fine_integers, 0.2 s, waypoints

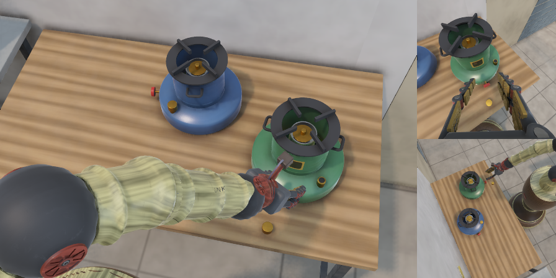R 504 -250 192, 55 -20 -81, -35 -94 0, 58. Camera 54 -287 1151, 45 22 -86, 37 -93 -5
50365,-25029,19171,28439,-5210,9208,5829

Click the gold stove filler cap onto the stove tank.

47608,-24228,16250,28678,-3461,10256,5831
